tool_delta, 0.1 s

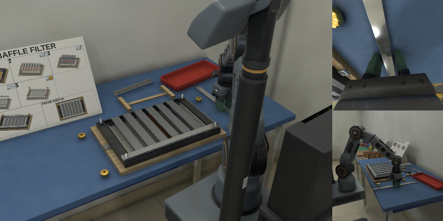R 238 769 1183, 0 100 -1, 86 0 51, 36. Base. Camera 766, 1 56 83, 100 -1 0

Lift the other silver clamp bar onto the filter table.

R500500495500500500500 B500500500
